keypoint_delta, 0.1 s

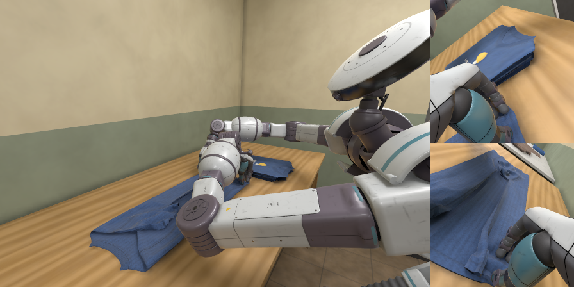R -38 430 1089, -1 100 0, -56 0 -83, 22, tips 21 36 153, 30 78 155, 6 78 154. L 146 431 974, 0 100 1, -57 1 -82, 23, tips 21 -36 153, 30 -79 155, 6 -79 154. Base. Camera 454, 0 24 97, 100 0 0

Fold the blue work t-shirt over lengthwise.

R498504498494500492505500509t500505500i500492499m500495500 L497504498506500506496500493t500496500i500506500m500503501 B500500500
